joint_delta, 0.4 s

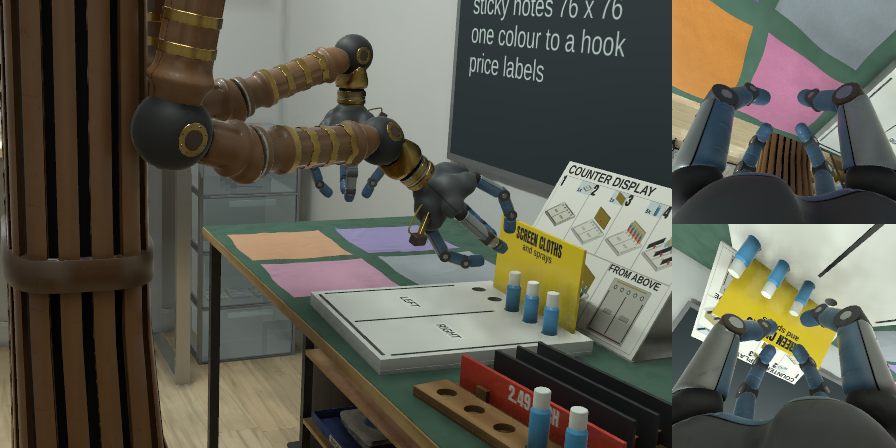R joints 4 -16 -28 104 -38 -46 -40, 594 -70 163, 78 -7 -62, 19 97 13, 40, tips 0 -27 179, 45 0 179, 0 32 179, -32 0 179. L joints 9 -6 4 115 0 -108 152, 469 332 178, 0 0 -100, 97 -26 0, 60, tips 0 40 179, 40 0 179, 0 -40 179, -40 0 179. Torso joints 642. Base. Camera -239 -1459 548, 35 91 -23, 94 -35 4

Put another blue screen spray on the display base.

R505427586569565543392499i500500500m500500500r500500500 L500501500500500499500501i500500500m500500500r500500500 B500500500
